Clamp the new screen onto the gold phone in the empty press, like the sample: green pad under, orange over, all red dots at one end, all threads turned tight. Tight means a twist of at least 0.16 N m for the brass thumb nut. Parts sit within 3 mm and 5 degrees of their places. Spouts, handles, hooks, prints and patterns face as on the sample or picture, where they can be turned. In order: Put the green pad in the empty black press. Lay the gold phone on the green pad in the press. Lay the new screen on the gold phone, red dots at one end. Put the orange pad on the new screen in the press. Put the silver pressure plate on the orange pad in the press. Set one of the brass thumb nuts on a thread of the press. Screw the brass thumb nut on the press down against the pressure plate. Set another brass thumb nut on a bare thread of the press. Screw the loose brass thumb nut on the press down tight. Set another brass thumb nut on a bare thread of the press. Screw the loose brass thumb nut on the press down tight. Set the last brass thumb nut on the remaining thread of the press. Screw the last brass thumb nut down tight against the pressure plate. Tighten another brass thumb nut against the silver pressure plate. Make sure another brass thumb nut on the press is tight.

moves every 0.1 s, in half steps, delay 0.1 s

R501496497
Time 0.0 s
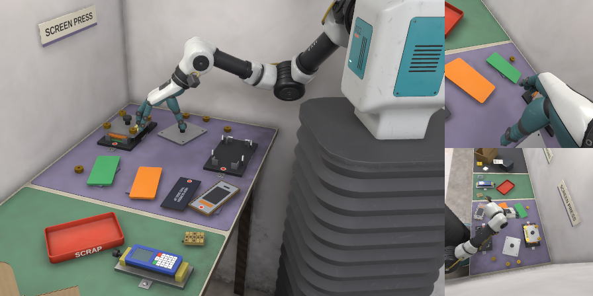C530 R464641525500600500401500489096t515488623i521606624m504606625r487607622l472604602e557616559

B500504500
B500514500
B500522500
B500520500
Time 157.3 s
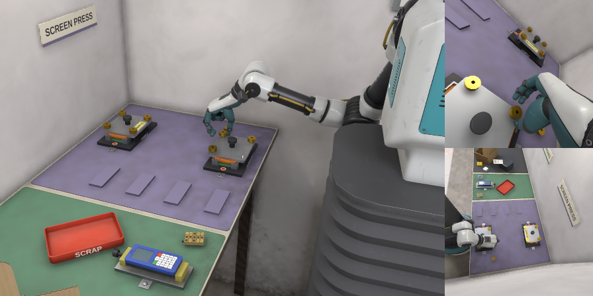C530 R506657545500600500403500525028t510522625i524566625m506565625r490540566l479539559e602625511

R545498517t507506499
R534500575t501502500
R505500579
R474502545m500493498
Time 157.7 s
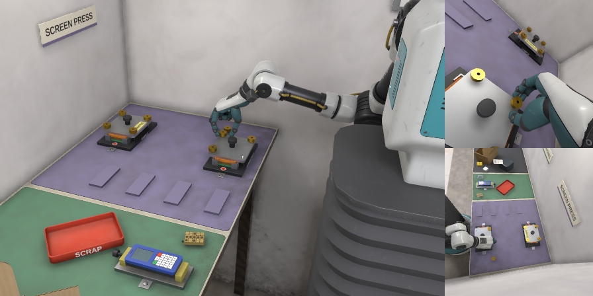C530 R511657554500600500403500525025t515528624i525569626m506567625r490540566l479539559e609620521

R457496477i499496499m500498500
R464494422i500499500
R497494420m500501501
R532492445t516503501m500501500
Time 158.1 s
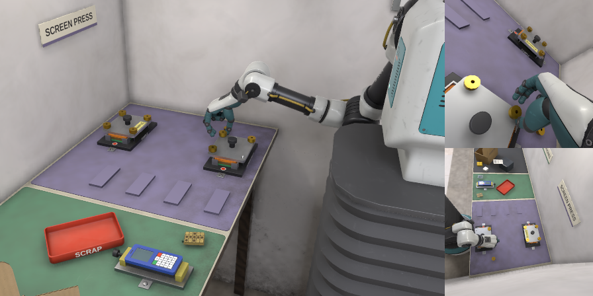C530 R505658548500600500403500525031t500520624i524565625m506565625r490540566l479539559e601624514

R544496515t511507499
R536498574t502501500
R516500579m499495499
R501502549m499492498
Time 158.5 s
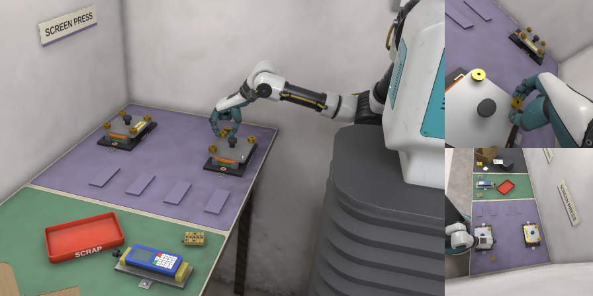C530 R511657553500600500403500525026t516528624i525571626m506567626r490540566l479539559e610619521

R492500515t499500500i498494499m500498500
Ri499499500
Rm500501500
hold
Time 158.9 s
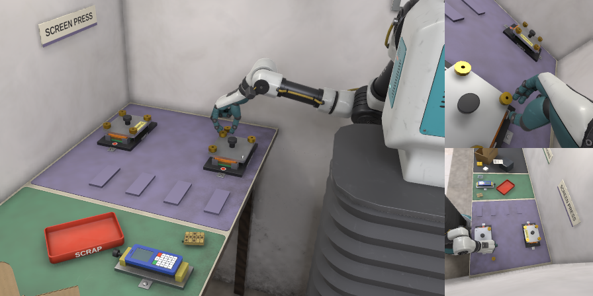C530 R511657556500600500403500526023t515528625i523566626m506566625r490540566l479539559e608619522

hold
R489498501
R471496497
R466496461
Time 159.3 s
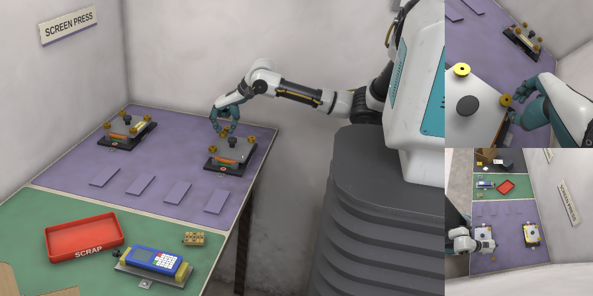C530 R508657556500600499403500526023t515528625i523566626m506566625r490540566l479539559e604620520

R472496420
R501496423
R531496452t512509500
R543498518
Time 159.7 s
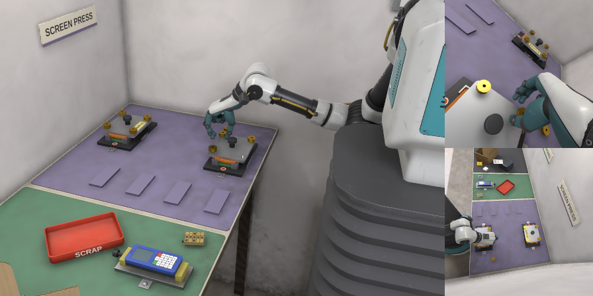C530 R508657543500600500403500526024t515527625i523566626m506566625r490540566l479539559e605625511

R536498574t501501500
R505500579t499500500m499495499
R472502542t499497500i499498498m499496498
R461496491500498500500i500499499m500501500
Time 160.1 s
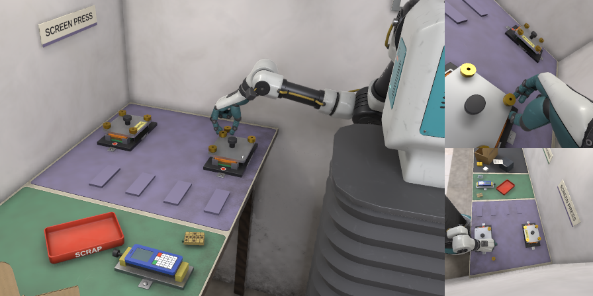C530 R509658555500600499403500525025t515527625i524567626m506566625r490540566l479539559e606620520

R476494458502494499500i500502500m500502500
R500494462500494500500
R516496478500494500500t507501500m500501500
R516496492t509503500
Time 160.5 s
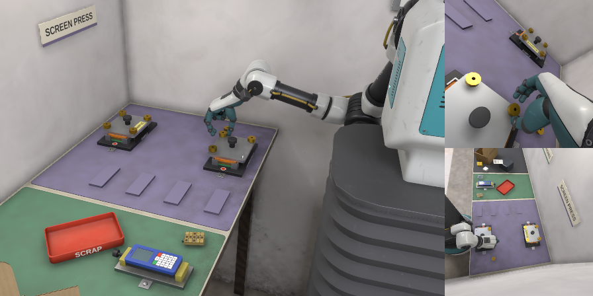C530 R507657550500600499402500522032t511522625i524569626m506568625r490540566l479539559e603622517

hold
Rt500501500
hold
Rt498500500
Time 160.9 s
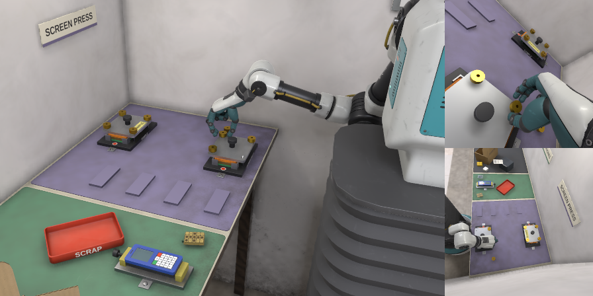C530 R508657550500600500402500521029t516525624i524569626m506569625r490540566l479539559e605622517

hold
Rt499505500i500494500m500495500
hold
R501498497500502500500t500505500i500494500m500495500
Rt500499500i500494500m500495500
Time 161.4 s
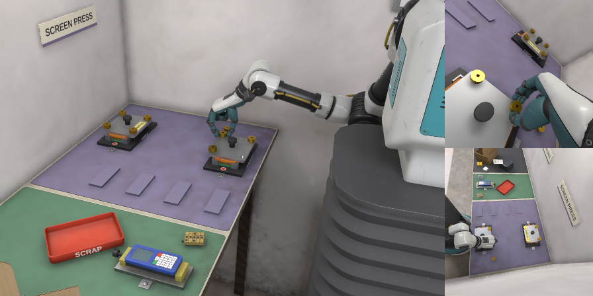C530 R508657550500600500402500521021t515528625i524564626m506564625r490540566l479539559e605622517

R499498498500502500500i500498500m500495500
Rt501505499i500496499m500498499
R501498497500512500500t502520495i499491497m500494497r500501498l500500498
R503498496500540500500t504532488i498486494m499489494r500500497l501500497
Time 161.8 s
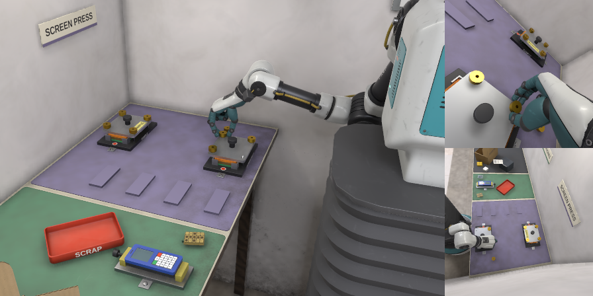C530 R508657550500600500403500526019t514528625i524562626m506562625r490540565l479539559e605623516

R501496497500556500500t505535485i497483493m499486493r500500497
R499496498501550502500t506534485i496482493m499485493r500500497l501501497
R499496498503538501500t508533486m500484493r500500497
R499496498502534499500r500500497l500500498
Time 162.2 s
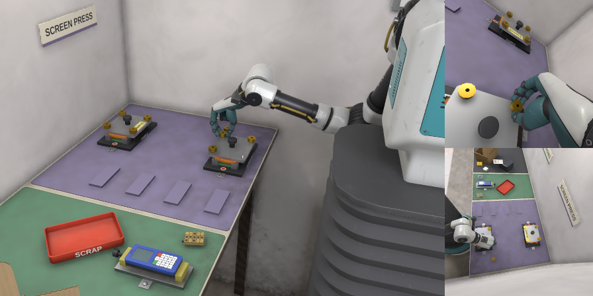C530 R508657549500600500418500558016t511531624i525561625m505562625r490540561l479540555e601627507

R498496501500534500500t510533486r500500497l500500498
R499496498500534500500
R499496498500532500500t511534485r500501497l500501498
R499496498500532500500
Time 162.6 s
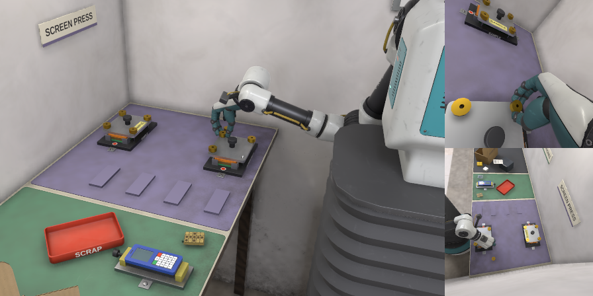C530 R508657549499600499435500576016t510531624i524561625m506561625r490540558l479540553e596629501

R499496498502534499500t512534485l500501498
R499496498502534499500t513534485i496482493m499484492r499501499
R499496498500530500500
R500496500500522500500
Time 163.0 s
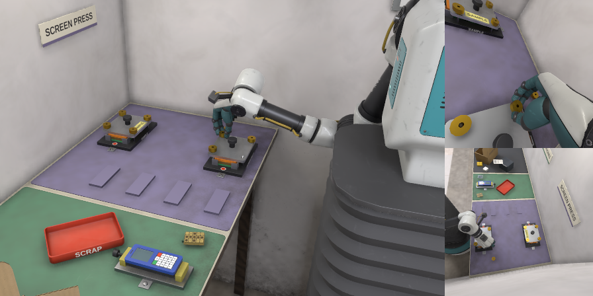C530 R508657549499600500455500589016t512530624i524560625m506562625r490541557l478541551e591630496

R500496500500514500500t512534485r500502499l500501500
R502496499500512500500
R502496499500512500500
R499496498500512500500t513535485
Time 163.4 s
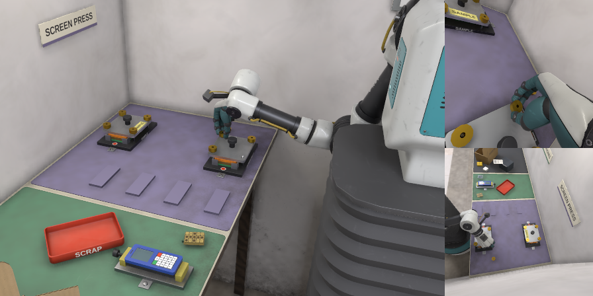C530 R508657549499600500464500593016t512530624i524560625m506562625r490543556l478542551e589630495

R499496498501512497500
R501496497502512499500
R501496497500512500500
R502496499500512500500
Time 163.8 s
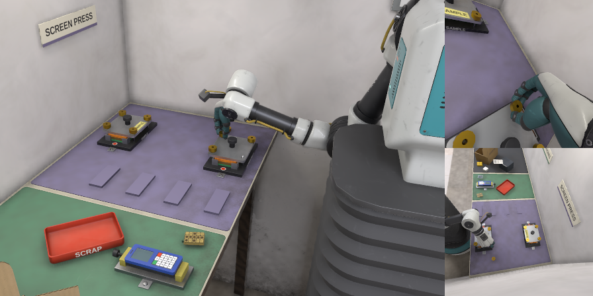C530 R508657549500600500471500596016t513530624i524560625m506562625r490543556l478542551e587629493

R502496499500510500500
R501496497500512500500t513535484
R499496498500512500500
R501496497500512500500
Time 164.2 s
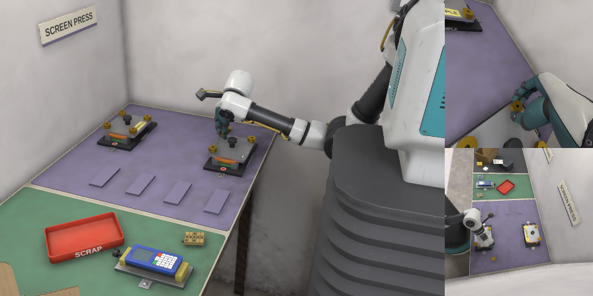C530 R508657549500600500479500598016t513530624i524560625m506562625r490543556l478542551e585629493

R501496497500512500500
R501496497500512500500
R501496497500512500500
R502496499500512500500
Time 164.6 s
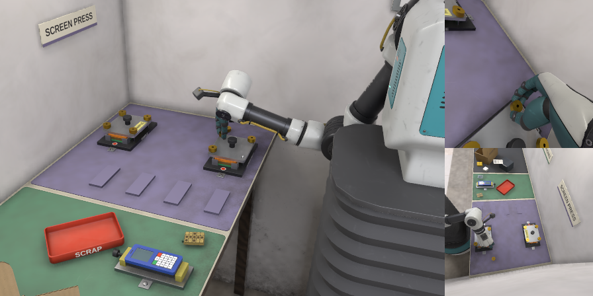C530 R508657549500600500488500599016t514530624i524560626m506562625r490543556l478542551e582629492

R502496499500512500500
R501496497500512500500
R501496497500496500500
Rt513535484
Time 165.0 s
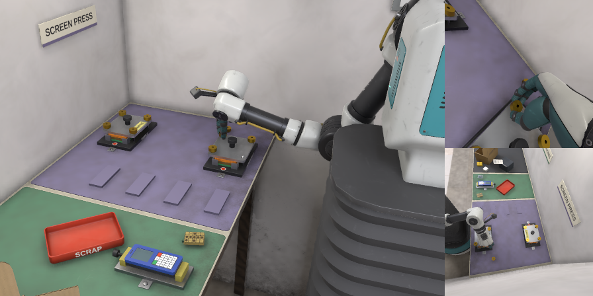C530 R508657549500600500494500600016t514530624i524560626m506562625r490543556l478542551e581628491

hold
hold
hold
R501496497500512500500
R501496497500522500500
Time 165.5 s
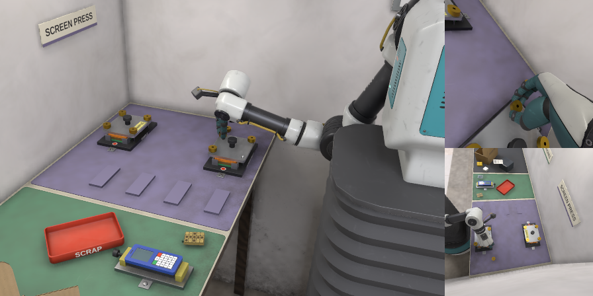C530 R508657549500600500490500599016t516530624i524560626m506562625r490543556l478542551e582628492

R501496497500516500500
hold
hold
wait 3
R502496499
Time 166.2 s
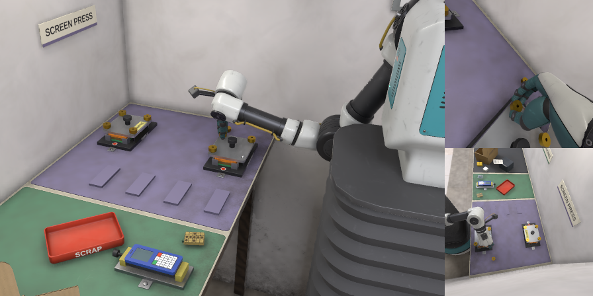C530 R508657549500600499499501600016t516530624i524560626m506562625r490543556l478542551e580628491

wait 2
R502496499500492500500t506518494i498491497m499491496
R502496499500482500500t500499500i500499500m500499500
R502496499500486500500t500498500i500502500m500502500
R503496496500494500500t500497500i500504500m500504500
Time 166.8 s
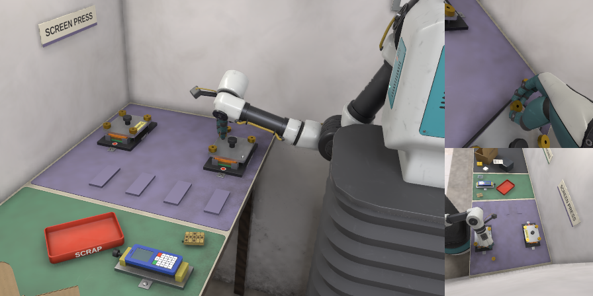C530 R508657550500600499490501600019t515528625i524561626m506562626r490543556l478542551e582628492

Rt500493499i500510499m500509499r500499502l500499501
R501496497500498500500i500510500m500508500r500496503l501498505
Rt500497500i499506500m500504500r500499505l500499503
Ri499501500r500499503l501498505
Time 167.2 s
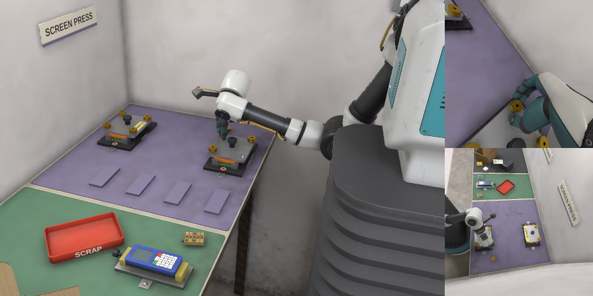C530 R508657549500600499488501599035t515522624i524571626m506571625r490541558l478540554e582629492

Rr500501505l501499504
Rt500501500i500499500
R501494497l500500502
R501480497r500500502
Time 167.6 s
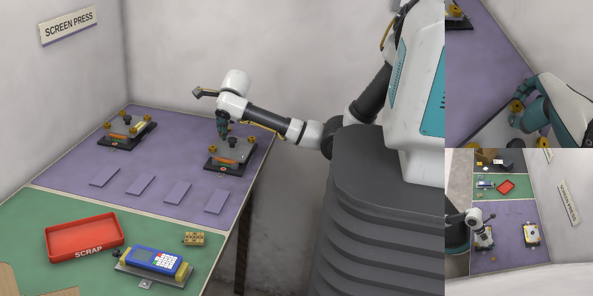C530 R508657549500600499488501599033t515522624i523571625m506571625r490541564l479539558e582628492

R501464502t500499500i500502500m500502500l500500501
R506456524
R510460549502498499500r500499501
R513472572
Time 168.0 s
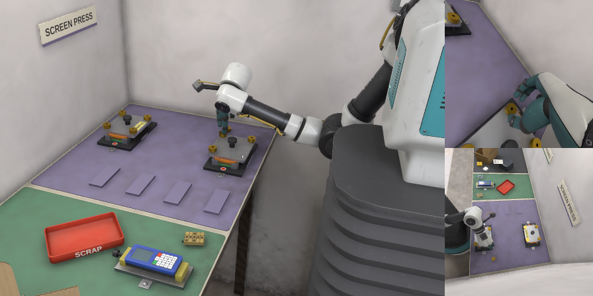C530 R509652552500600499488501599035t515522624i523572626m506572625r490541565l479539559e582627495

R514490583500498500500
R515510580
R513524568
R510534545
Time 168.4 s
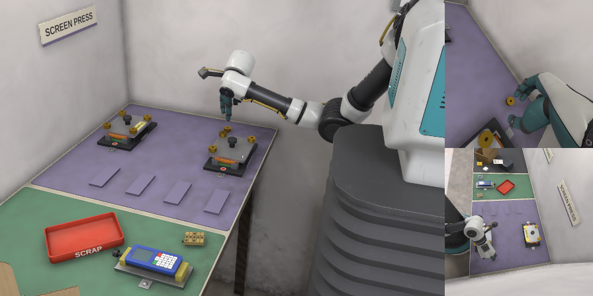C530 R512651571500600499487501599036t515522624i523573626m506572625r490540566l479539559e585622511

R506538524503498501500
R503534510
R501526502
R502512499
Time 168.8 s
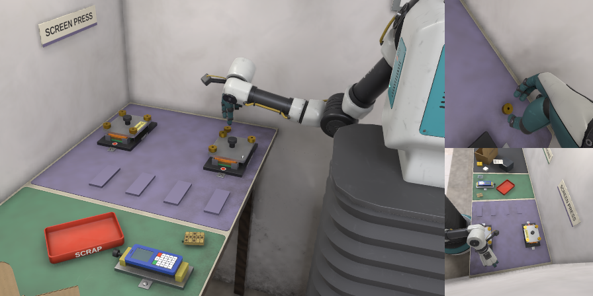C530 R513659576500600500486500599036t515522624i523573626m506572625r490540566l479539559e586622512

hold
hold
R501496497
R501498497
R501512497
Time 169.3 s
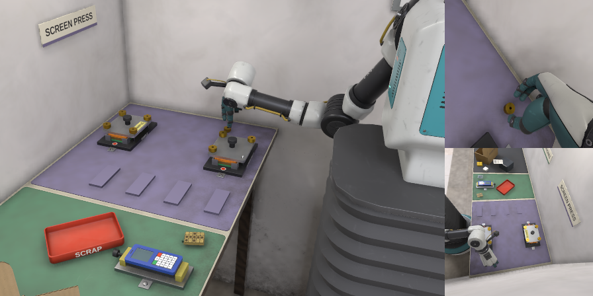C530 R513660576500600500486500599036t515522624i523573626m506572625r490540566l479539559e586622512

R499524498
R499528498
R501522497
R501510497
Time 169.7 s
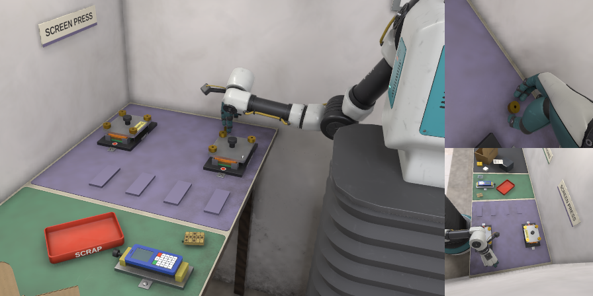C530 R513666576500600500486500599036t515522624i523573626m506572625r490540566l479539559e586623510

R501500497
hold
Rt500505500i500494500m500495500
hold
Rt500505500i500494500m500495500
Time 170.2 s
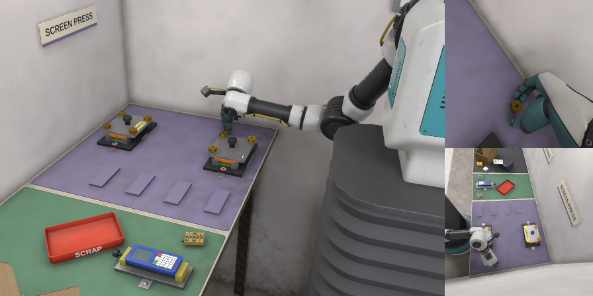C530 R513667576500600500486500599031t515524624i523570626m506570625r490540566l479539559e586623510

Rt500504500i500494500m500495500
Rt500504500i500494500m500495500
Rt500504500i500494500m500495500
Rt500499500i500499500m500495500
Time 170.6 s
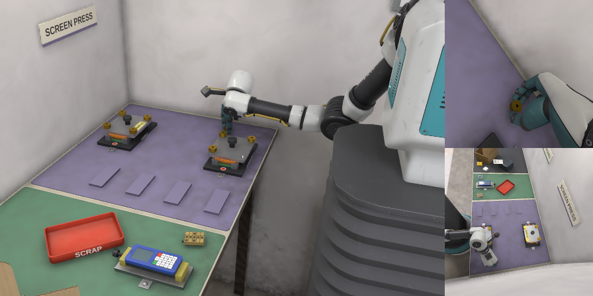C530 R513667576500600500486500599020t515528625i524563626m506563625r490540566l479539559e586623510

Rt500501500i500498499m500499500
Rt500507498i499496498m500499499
Rt501513497i499493498m500497498r500500497l500500497
Ri499494499l501500497
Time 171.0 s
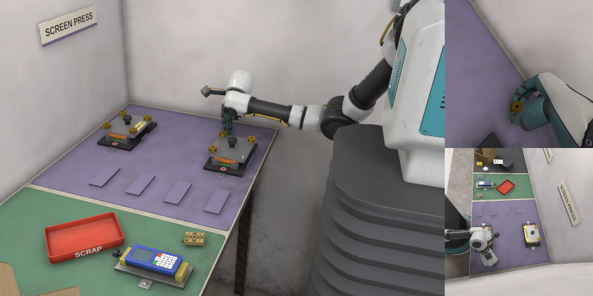C530 R513667576500600500486500599019t515528624i524562625m506563625r490540566l479539559e586623510

Rm500496498r500500497
Rr500500497l501501498
Ri499493498l501500498
Rr500500497l500500498
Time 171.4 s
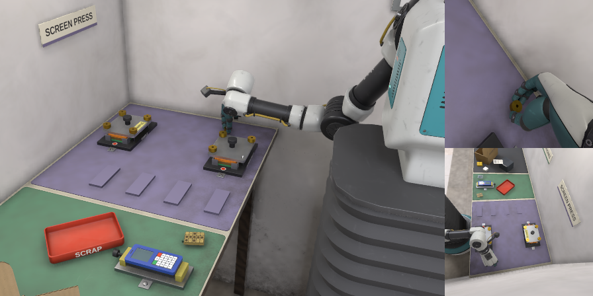C530 R513667576500600500486500599018t515529624i524562626m506562625r490540562l479540556e586623510

R501494497r500500497l500500498
R501478497
R502456495500498500500t502512497r500501497l500501498
R503434485500490500500l500501498
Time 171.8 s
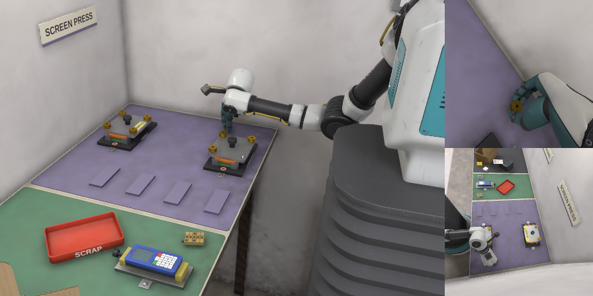C530 R513664576500600500486500599018t515529624i524562626m506562625r490540559l479540553e586623510

R507424474500482500500m500496499
R508432464500472500500r499501499l500501499
R508452455500466500500t502514496i499492497m500495498l500501499
R509468452500464500500m500494498r499502499
